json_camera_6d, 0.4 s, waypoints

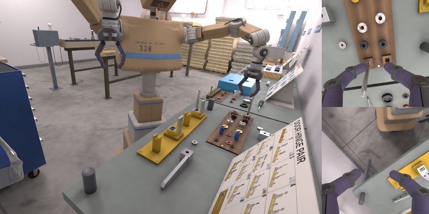R -213 -181 740, -8 90 42, 97 -4 26, 50, tips 0 -34 146, 0 33 147. L 499 -77 990, -9 90 42, -75 -34 57, 30, tips 0 23 146, 0 -23 146. Base. Camera 1311, 8 -90 -42
{"right": {"position": [-0.213, -0.181, 0.740], "rotation": [-0.250, -0.426, 0.870, 0.965, -0.037, 0.259], "gripper": 0.050, "thumb": [0.000, -0.034, 0.146], "index": [0.000, 0.033, 0.147]}, "left": {"position": [0.499, -0.077, 0.990], "rotation": [-0.660, 0.263, -0.704, -0.746, -0.345, 0.570], "gripper": 0.030, "thumb": [0.000, 0.023, 0.146], "index": [0.000, -0.023, 0.146]}, "base": [0.000, 0.000, 0.000]}

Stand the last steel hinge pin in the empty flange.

{"right": {"position": [-0.214, -0.181, 0.740], "rotation": [-0.250, -0.426, 0.869, 0.965, -0.037, 0.259], "gripper": 0.050, "thumb": [0.000, -0.034, 0.146], "index": [0.000, 0.033, 0.147]}, "left": {"position": [0.538, -0.030, 1.006], "rotation": [-0.575, 0.303, -0.760, -0.815, -0.301, 0.496], "gripper": 0.030, "thumb": [0.000, 0.024, 0.146], "index": [0.000, -0.024, 0.146]}, "base": [0.000, 0.000, 0.001]}
